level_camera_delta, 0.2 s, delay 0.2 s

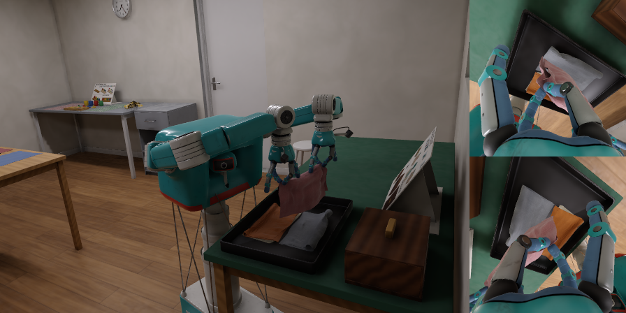R 120 422 1055, 0 100 -1, -68 1 73, 0, tips 0 -4 119, 76 0 122, 0 9 118, -75 0 121. L 282 423 1197, -1 100 0, 69 1 -72, 0, tips 0 0 120, 75 0 122, 0 -11 120, -76 0 121. Base. Camera 635, -2 29 96, 100 8 0

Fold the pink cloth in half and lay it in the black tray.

Rt500523480i500500500m500470473r500500500 L500500500t500475476i501500500m500534469
